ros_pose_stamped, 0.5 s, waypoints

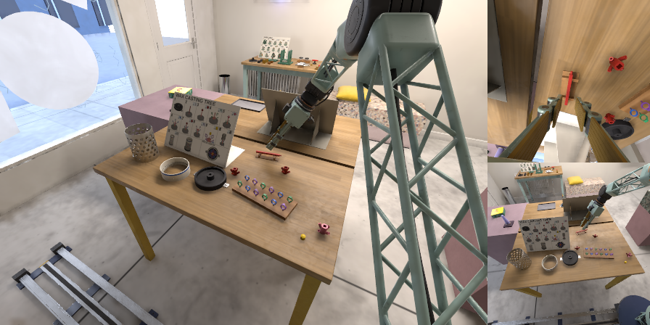R 994 88 90, 12 49 -86, -97 26 1, 35. Base. Camera 68 212 651, 80 1 -59, 2 -100 0
pose: {position: {x: 0.9939, y: 0.0882, z: 0.0898}, orientation: {x: -0.585, y: 0.768, z: 0.164, w: 0.202}}
gripper: {position: 0.0354}
base: {forward: 0.0000, left: 0.0000, turn_left: 0.000}

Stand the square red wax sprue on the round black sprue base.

pose: {position: {x: 0.9982, y: 0.0935, z: 0.0403}, orientation: {x: -0.583, y: 0.770, z: 0.156, w: 0.207}}
base: {forward: 0.0001, left: 0.0001, turn_left: 0.000}
